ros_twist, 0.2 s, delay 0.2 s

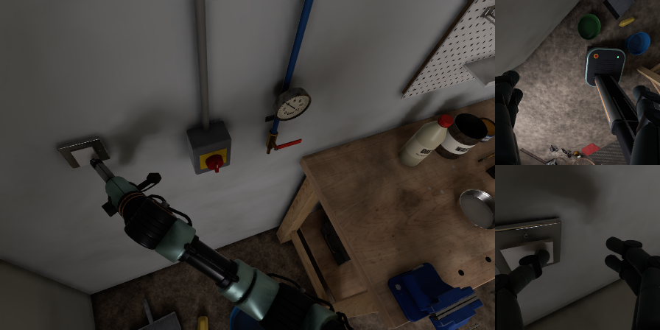R 794 -402 1198, 82 -33 -47, -44 17 -88, 65, tips 0 -42 145, 12 41 147, -12 41 147. L 314 326 1302, 0 0 -100, 0 -100 0, 126, tips 0 75 145, 12 -74 147, -12 -74 147. Camera 409 -202 1865, 13 -49 -86, -91 -40 9

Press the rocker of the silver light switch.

right_twist: {linear: {x: 0.002, y: -0.001, z: -0.001}, angular: {x: 0.00, y: 0.00, z: 0.00}}
right_gripper: {position: 0.066}
right_thumb: {thumb_x: 0.000, thumb_y: 0.000, thumb_z: 0.000}
right_index: {index_x: 0.000, index_y: 0.000, index_z: 0.000}
right_middle: {middle_x: 0.000, middle_y: 0.000, middle_z: 0.000}
left_twist: {linear: {x: 0.002, y: -0.001, z: 0.000}, angular: {x: 0.00, y: 0.00, z: 0.00}}
left_gripper: {position: 0.126}
left_thumb: {thumb_x: 0.000, thumb_y: 0.000, thumb_z: 0.000}
left_index: {index_x: 0.000, index_y: 0.000, index_z: 0.000}
left_middle: {middle_x: 0.000, middle_y: 0.000, middle_z: 0.000}
